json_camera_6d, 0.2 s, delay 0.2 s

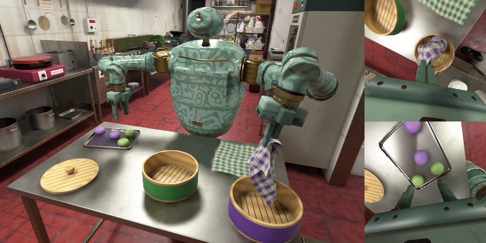R -292 -33 1042, -1 91 41, 45 -36 82, 60. L 236 58 600, -20 88 43, 98 21 1, 3. Base. Camera 554, 1 -91 -42
{"right": {"position": [-0.292, -0.033, 1.042], "rotation": [-0.894, -0.196, 0.404, 0.449, -0.365, 0.816], "gripper": 0.060}, "left": {"position": [0.236, 0.058, 0.600], "rotation": [0.088, -0.422, 0.902, 0.977, 0.215, 0.005], "gripper": 0.003}, "base": [0.000, 0.000, 0.000]}

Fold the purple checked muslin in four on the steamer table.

{"right": {"position": [-0.292, -0.033, 1.042], "rotation": [-0.894, -0.196, 0.404, 0.449, -0.364, 0.816], "gripper": 0.060}, "left": {"position": [0.159, 0.031, 0.654], "rotation": [0.087, -0.426, 0.901, 0.987, 0.159, -0.020], "gripper": 0.005}, "base": [0.000, 0.000, 0.000]}
